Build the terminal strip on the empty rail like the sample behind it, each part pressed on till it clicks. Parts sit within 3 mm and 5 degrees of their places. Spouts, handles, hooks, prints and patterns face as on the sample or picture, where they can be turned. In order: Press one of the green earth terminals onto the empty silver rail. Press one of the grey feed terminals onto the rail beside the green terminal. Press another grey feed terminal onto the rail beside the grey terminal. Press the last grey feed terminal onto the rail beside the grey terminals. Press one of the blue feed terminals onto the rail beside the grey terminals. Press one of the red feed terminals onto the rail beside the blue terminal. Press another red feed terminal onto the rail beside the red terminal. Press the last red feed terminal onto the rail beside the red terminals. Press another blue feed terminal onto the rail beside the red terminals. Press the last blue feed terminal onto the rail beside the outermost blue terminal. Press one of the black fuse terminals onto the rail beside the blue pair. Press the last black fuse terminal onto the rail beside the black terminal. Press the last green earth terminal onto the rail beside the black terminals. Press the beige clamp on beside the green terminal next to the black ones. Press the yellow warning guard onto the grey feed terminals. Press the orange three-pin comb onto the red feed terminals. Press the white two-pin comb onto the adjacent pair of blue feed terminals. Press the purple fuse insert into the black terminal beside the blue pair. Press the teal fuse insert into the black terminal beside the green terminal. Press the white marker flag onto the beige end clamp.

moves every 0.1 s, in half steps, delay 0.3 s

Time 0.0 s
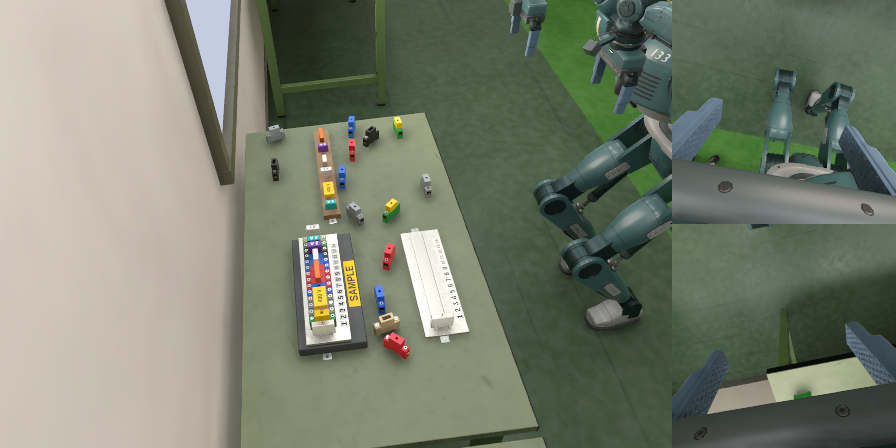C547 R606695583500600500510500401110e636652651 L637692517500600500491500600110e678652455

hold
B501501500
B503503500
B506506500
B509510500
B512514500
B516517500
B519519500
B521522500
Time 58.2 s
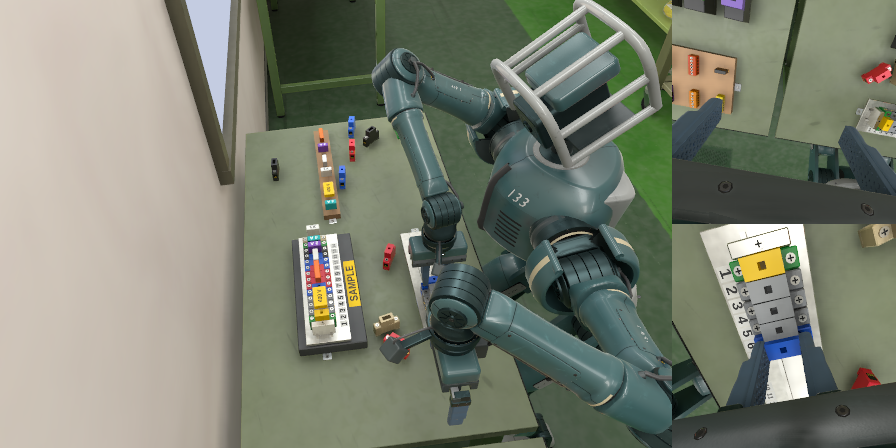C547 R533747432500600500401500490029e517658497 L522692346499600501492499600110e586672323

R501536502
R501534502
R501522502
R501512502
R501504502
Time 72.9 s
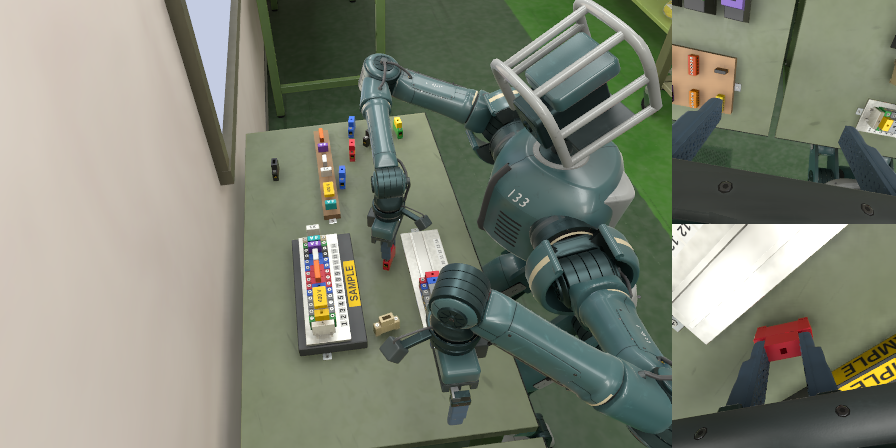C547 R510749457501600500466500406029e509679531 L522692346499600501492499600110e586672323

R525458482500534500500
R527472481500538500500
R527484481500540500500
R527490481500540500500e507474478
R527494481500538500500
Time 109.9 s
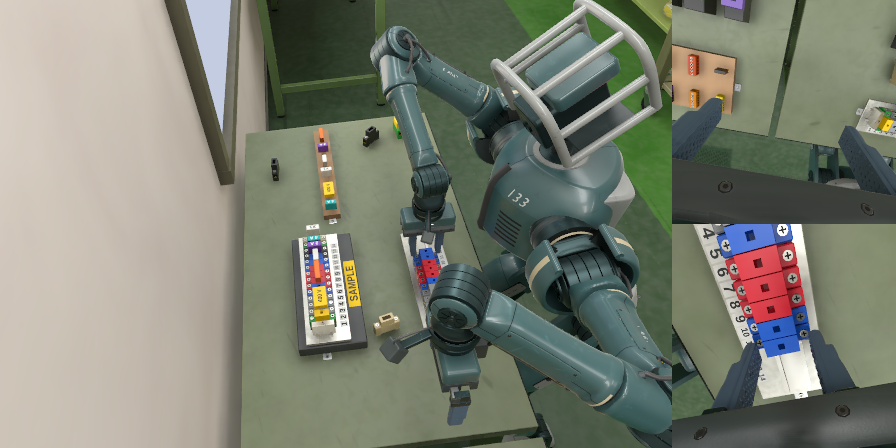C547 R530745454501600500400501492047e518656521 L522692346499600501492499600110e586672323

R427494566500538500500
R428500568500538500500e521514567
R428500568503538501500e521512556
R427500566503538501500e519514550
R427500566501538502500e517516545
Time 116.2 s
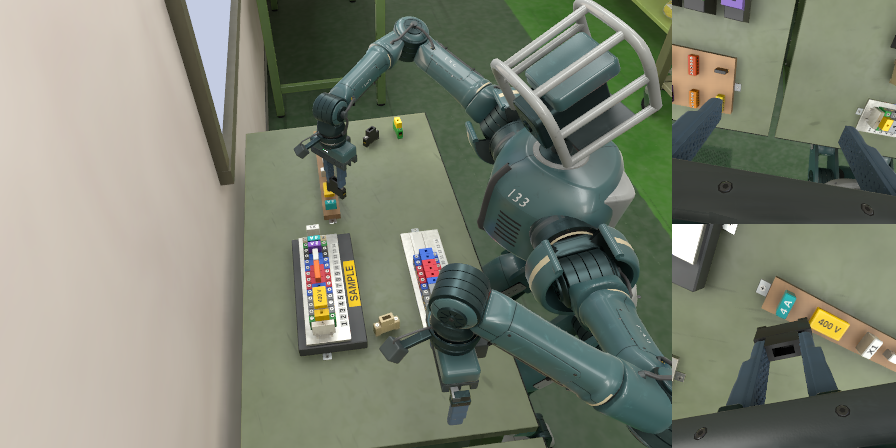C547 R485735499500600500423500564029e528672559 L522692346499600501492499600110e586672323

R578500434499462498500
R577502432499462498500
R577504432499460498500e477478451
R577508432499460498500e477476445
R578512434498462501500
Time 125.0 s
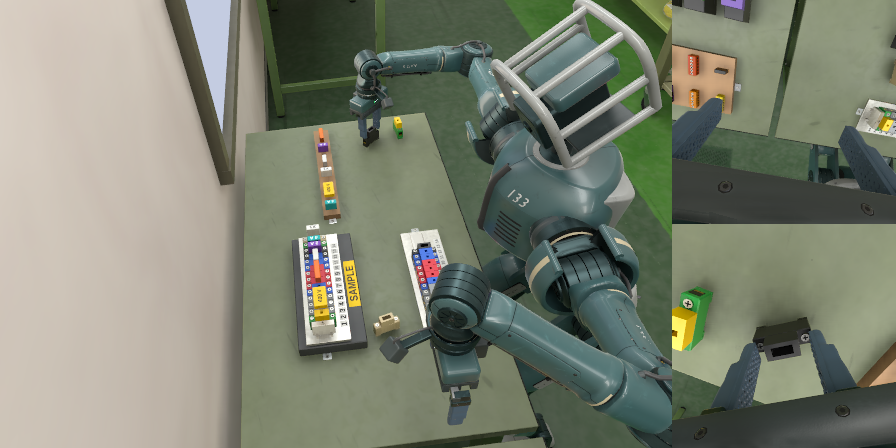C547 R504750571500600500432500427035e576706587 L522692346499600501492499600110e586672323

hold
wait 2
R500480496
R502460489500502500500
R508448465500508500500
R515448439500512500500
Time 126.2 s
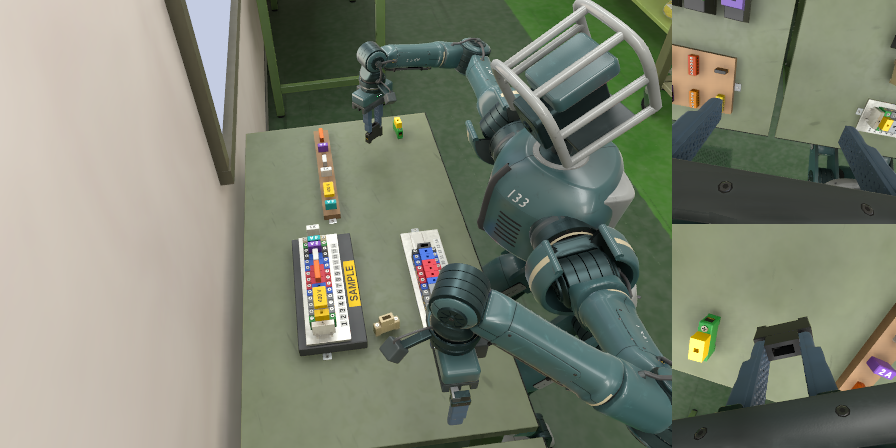C547 R508737553500600500424500435029e572702587 L522692346499600501492499600110e586672323

R528498389497520499500e449456485
R526500389497520499500
R525500392498522501500
R526502389497522499500
R526500389497520499500e420430447
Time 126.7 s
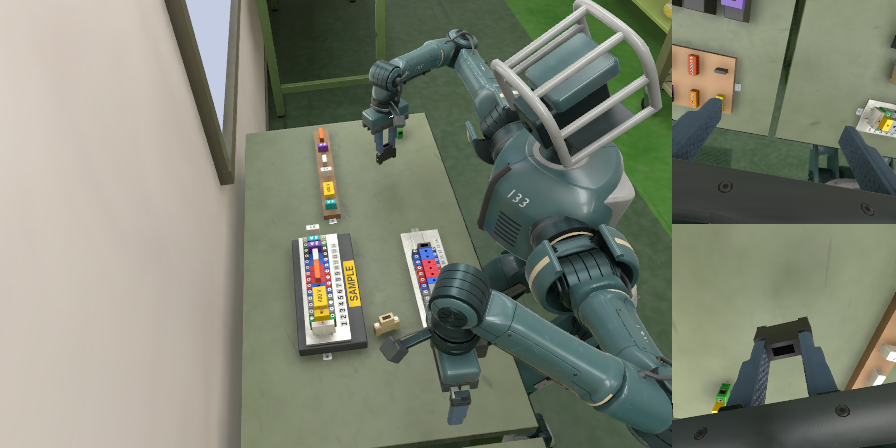C547 R514735527500600501414501449029e559692584 L522692346499600501492499600110e586672323

R527500387498520501500
R528500389498522501500
R527504387497522499500
R526508387497522499500e422440397
R526512387497520499500e431446387
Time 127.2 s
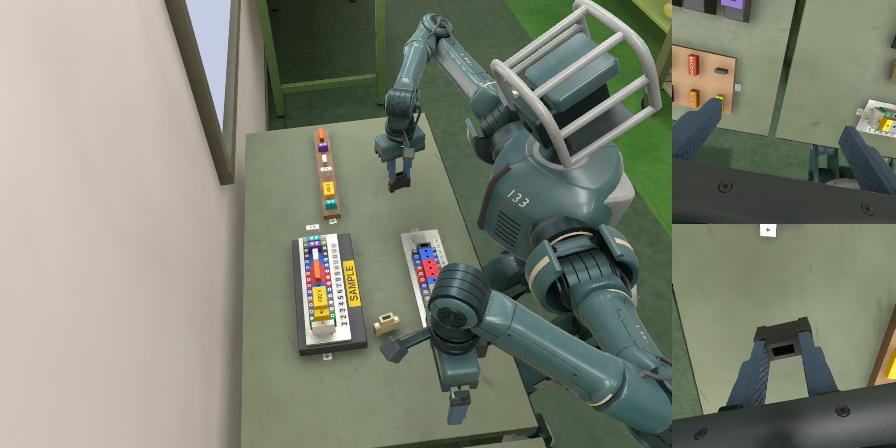C547 R522735499500600501406500466029e538675569 L522692346499600501492499600110e586672323

R526516394497520499500e441458385
R518514423498514501500
R510514453498508501500
R507526463496506500500
R507540463497508499500
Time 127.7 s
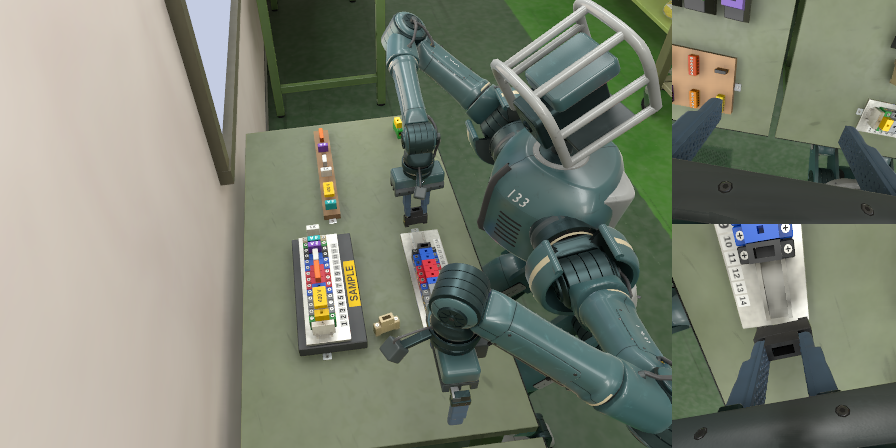C547 R528738471501600501401501484029e521662542 L522692346499600501492499600110e586672323

R505530474
hold
hold
R500500500
hold
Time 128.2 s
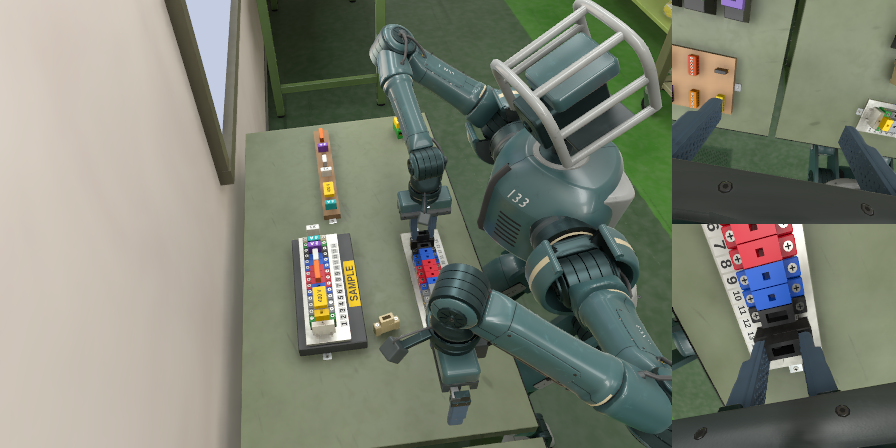C547 R530745463501600500401501490029e517663533 L522692346499600501492499600110e586672323

R500506494
R500512489
R501514491
R499512498
R500516500
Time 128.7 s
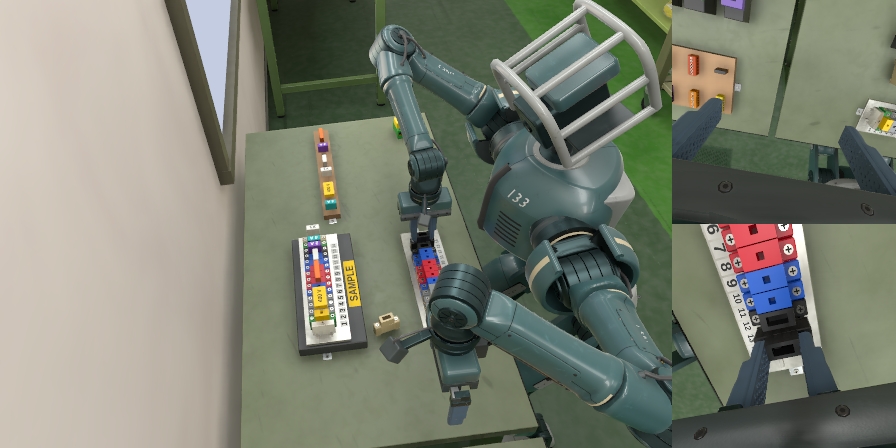C547 R530745462501600500401501490029e516664531 L522692346499600501492499600110e586672323

R500522500
R500528500
R501536502500500500500
R499536503e493510488
R499534503
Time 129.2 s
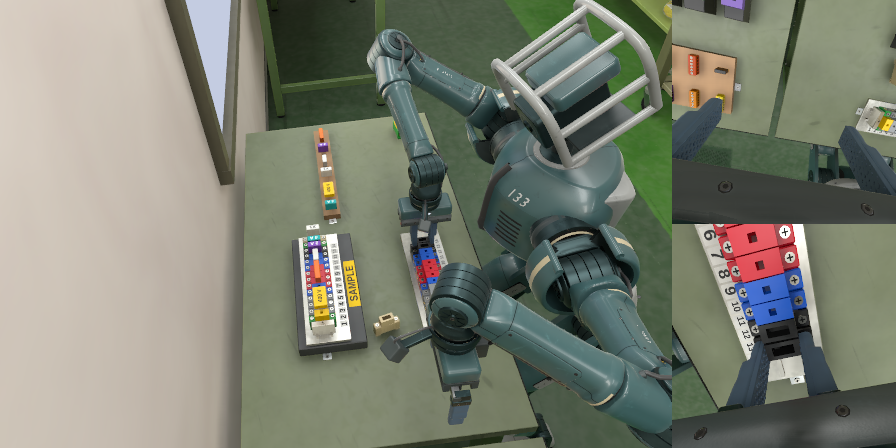C547 R530748462501600499401501490029e515665530 L523692346499600501492499600110e586672323

R499522503
R499512503
R499504503
R499498503
hold
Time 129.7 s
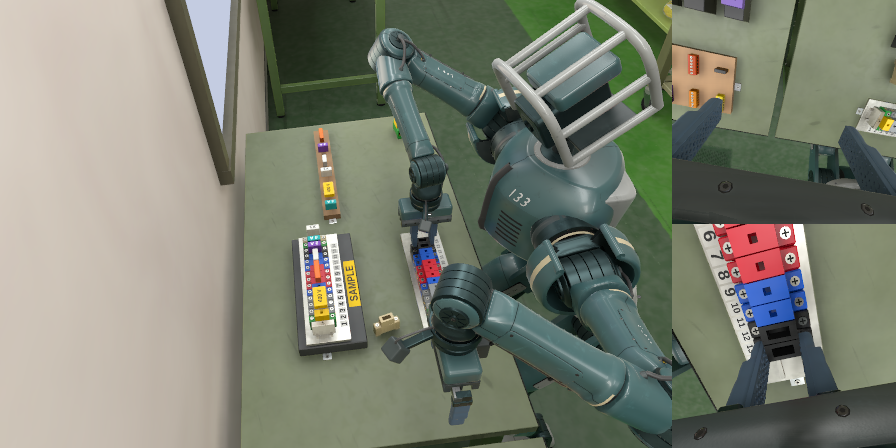C547 R530748461500600499401500490029e515664530 L523692346499600501492499600110e586672323

R499496503
hold
hold
R500500500500500500500
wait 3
R500500500500500500515
R499500503502500499500
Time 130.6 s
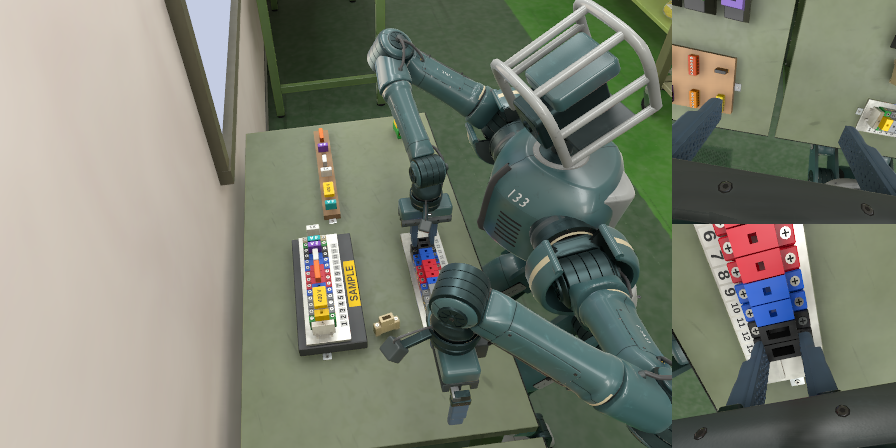C547 R530748461500600499401500490029e515664530 L522692346499600501492499600110e586672323

hold
hold
R500500500
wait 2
R497484510500504500503
R494468524500508500500
R486470553500518500500
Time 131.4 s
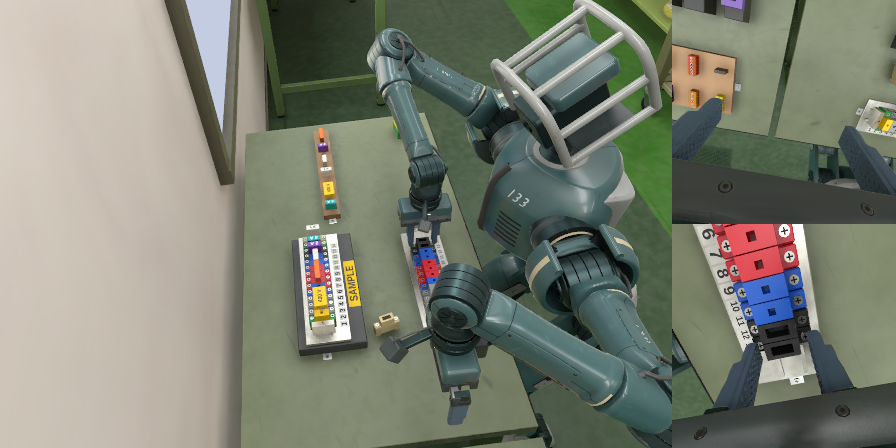C547 R530748462501600499401501490044e515664530 L522692346499600501492499600110e586672323

R479484579500528500500
R475494597500536500500
R476498605502538499500e566526612
R477500609502540499500e578534609
R480500610502540499500e585546605
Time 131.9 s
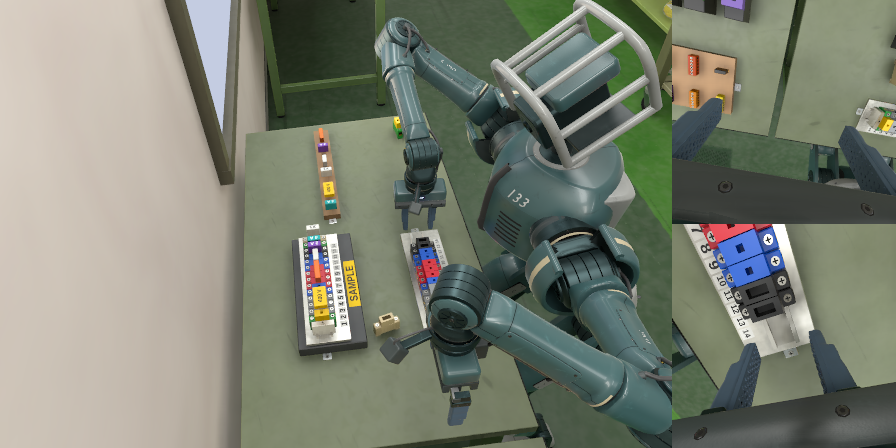C547 R527743474500600499400501505047e524665550 L522692346499600501492499600110e586672323

R485500611503540501500e588562597
R486500610503540501500e595568586
R488500609502540499500
R490500609502538499500
R493502612503540501500
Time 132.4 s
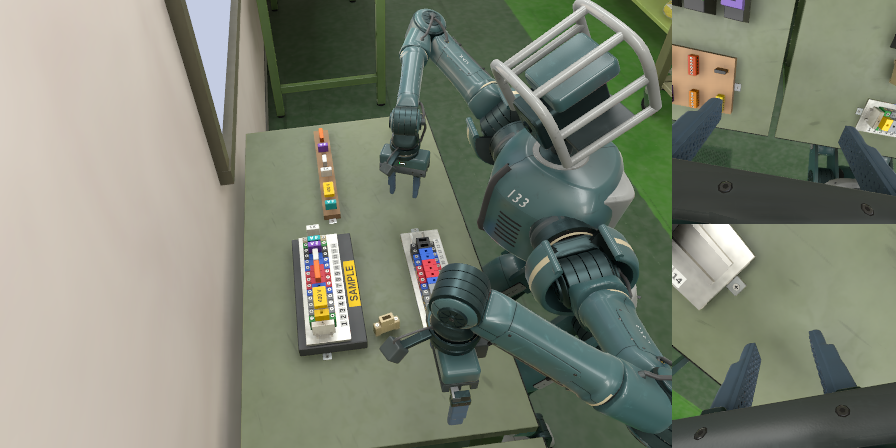C547 R521742506500600499410501544047e548680576 L522692346499600501492499600110e586672323

R497500610503540501500
R500500611502540499500
R502500611502540499500
R506502611502540499500e572556498
R508500610502540499500e570532497
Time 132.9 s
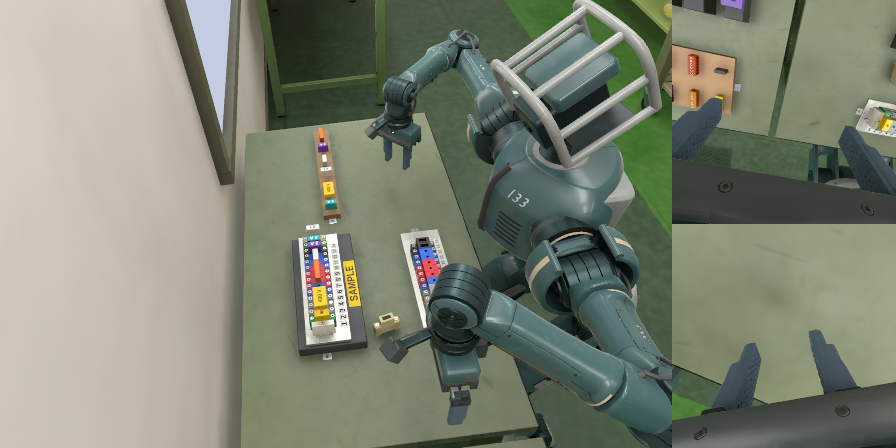C547 R520742534500600499432501573047e572704587 L522692346499600501492499600110e586672323

R511500612504540499500e561512496
R512500609504538499500e554498496
R511500584503528501500e544488496
R508500559503520501500e529488497
R508502559502520499500e523484498
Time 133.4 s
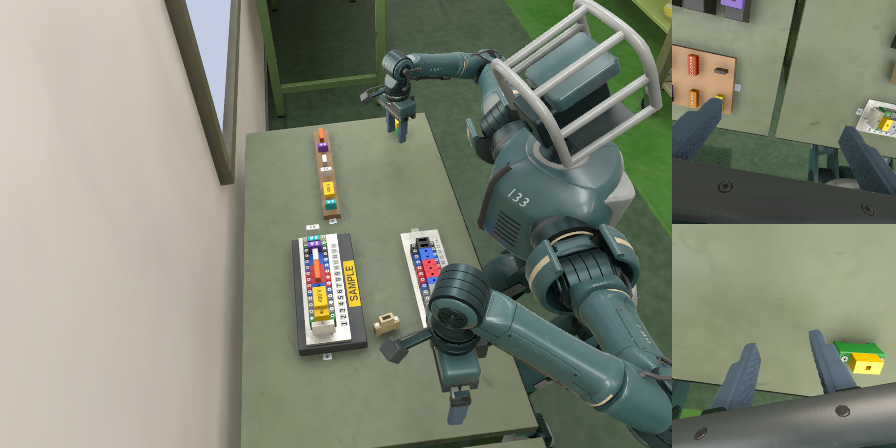C547 R523743563500600499462501592047e590713586 L522692346500600501492499600110e586672323

R511502569502524499500e526484496
R510502550502518499500e518490497
Re506494500
R498500501
hold
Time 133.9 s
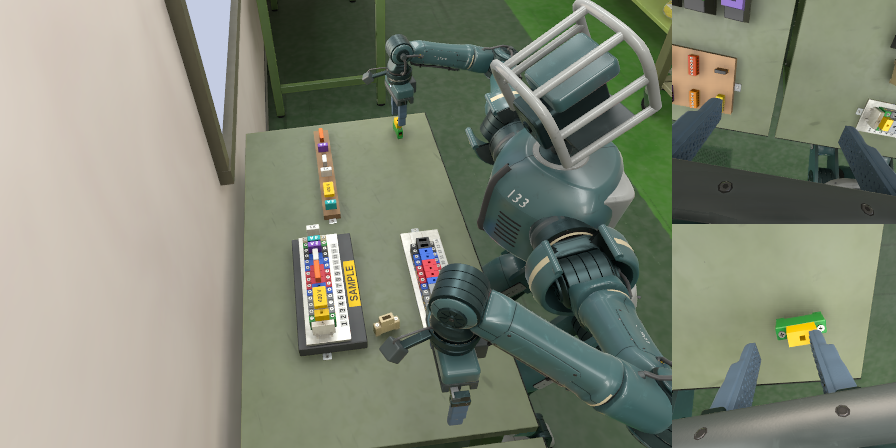C547 R525743578500600500479500598047e597709585 L522692346499600501492499600110e586672323

R500502500
R498508501501498502500
R496518501e508494499
R496530501500498500500e506484500
R498534501
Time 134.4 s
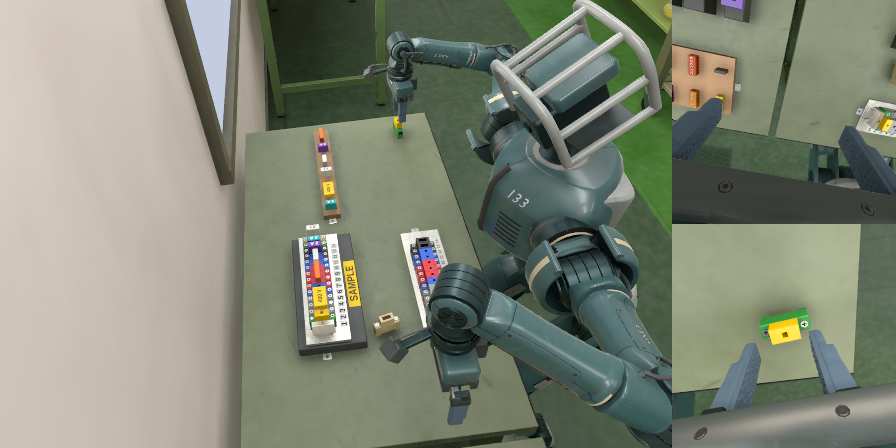C547 R525743579500600500480500598047e598709585 L522692346499600501492499600110e586672323

R498522501
R500508500
hold
R500500500
R500500500500500500472
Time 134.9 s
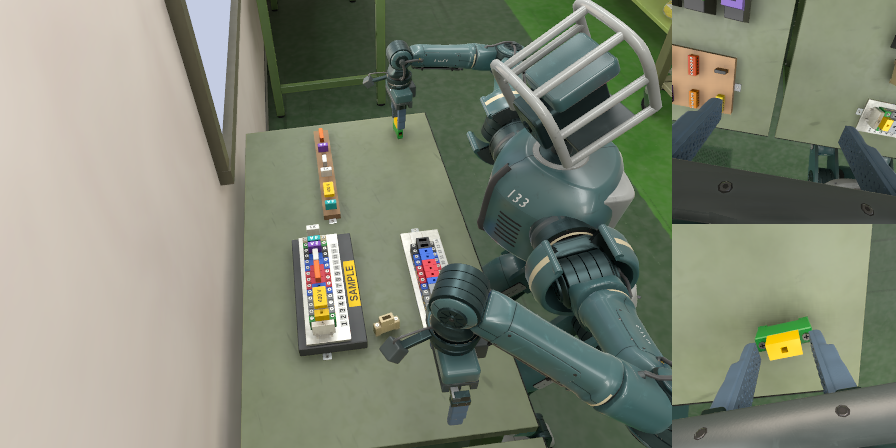C547 R525750579500600500479500598047e599707585 L522692346499600501492499600110e586672323

hold
hold
hold
hold
hold
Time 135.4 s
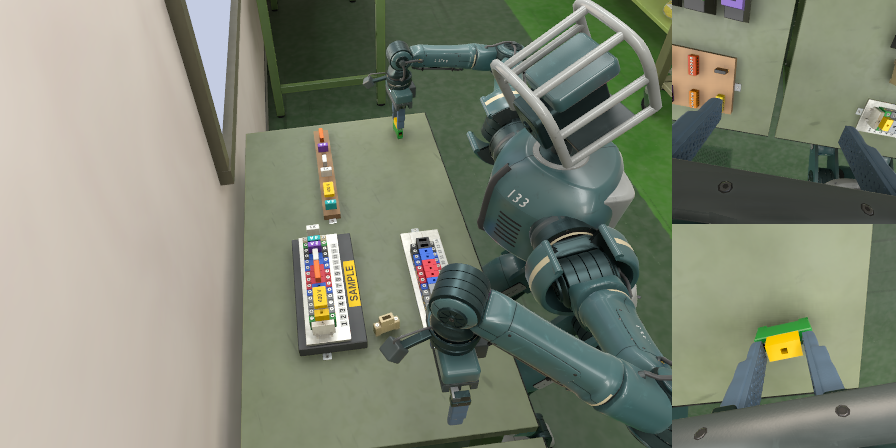C547 R525750579500600500479500598030e599707585 L522692346499600501492499600110e586672323

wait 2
R499480496500498500500
R496460489500496500500
R491448465500488500500
R487448439500478500500e469482508
R485458416500468500500
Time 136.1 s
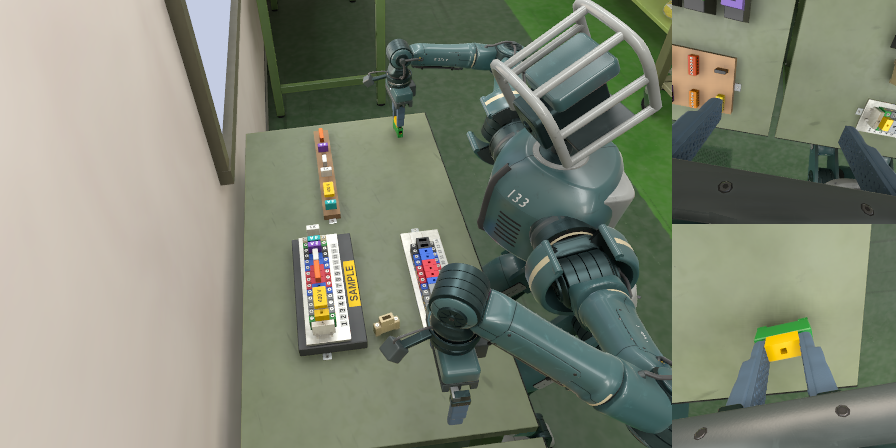C547 R524746578500600500478500597029e598706585 L522692346499600501492499600110e586672323

R486472402500464500500
R487482400498462501500
R489488399497462499500
R491494398497462499500
R493496398500462500500
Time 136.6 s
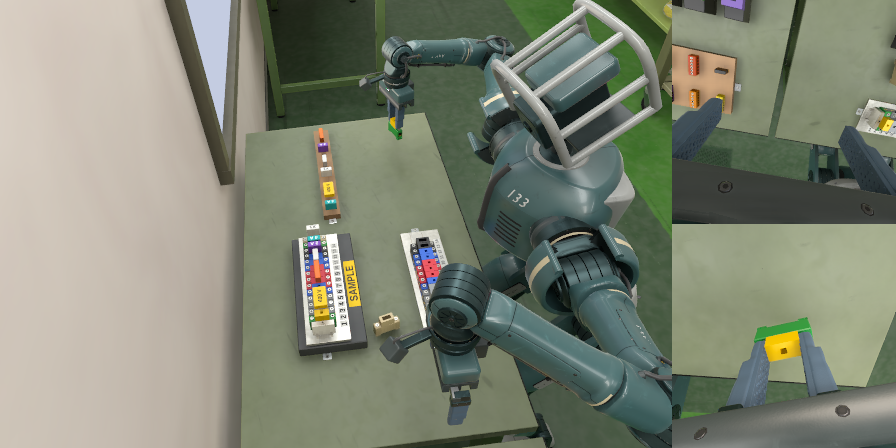C547 R521736557499600501452499588029e587703587 L522692346499600501492499600110e586672323

R495498397498462501500
R499500397498462501500
R502500399498462501500
R504500398500462500500e406472472
R506500397499462498500e400468463
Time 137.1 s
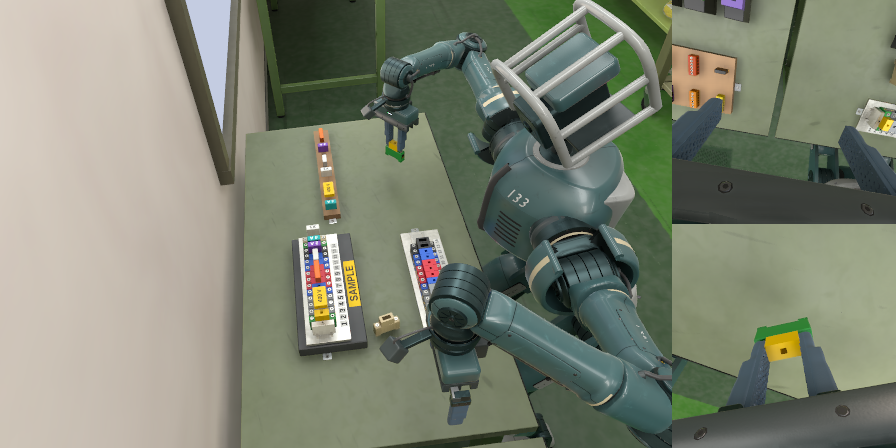C547 R520735530500600500424500565029e566699586 L522692346499600501492499600110e586672323

R509498400500464500500
R513502401497464499500
R515502400498462501500
R517504399498462501500
R519506399498462501500e411480412
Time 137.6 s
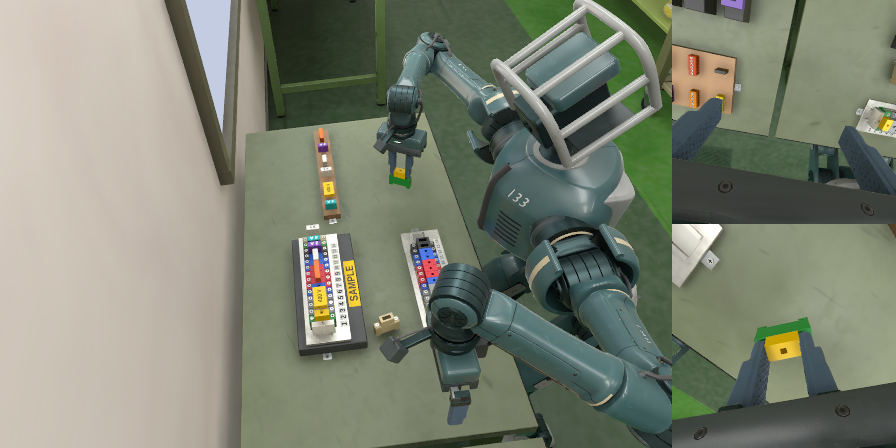C547 R522735503500600500407500536029e539692575 L522692346499600501492499600110e586672323

R522512400499462498500e419478405
R524514405499464498500
R519514431498474501500
R511514457498484501500
R509526469498488501500
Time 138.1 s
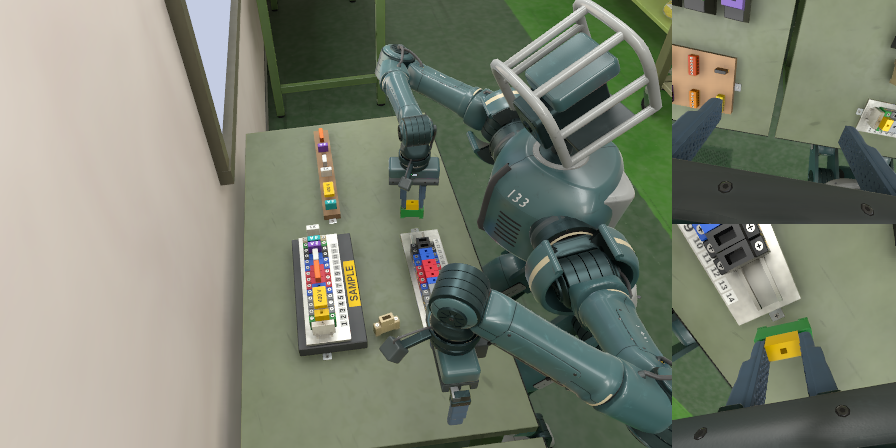C547 R527738477501600500400501502029e516687551 L522692346499600501492499600110e586672323

R509538467500488500500
R506530476500492500500
R501510491500496500500
hold
hold
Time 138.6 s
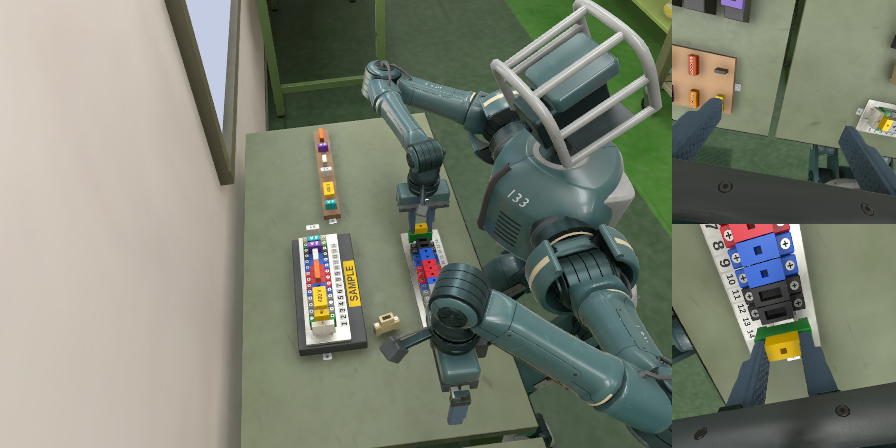C547 R530745467500600500401500490029e510690540 L522692346499600501492499600110e586672323

R500504496
R503510490
R501514491
R500514496
R500518500
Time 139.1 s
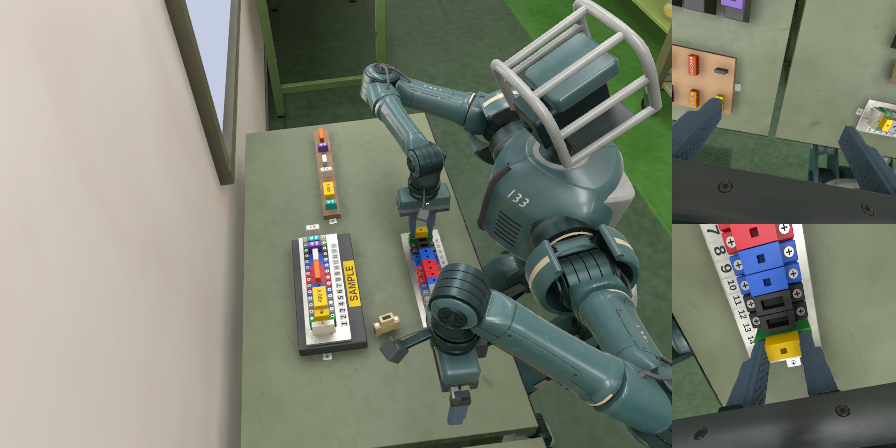C547 R530746466500600500401500489029e509691539 L522692346499600501492499600110e586672323

R501522502
R501530502
R501536502
hold
hold
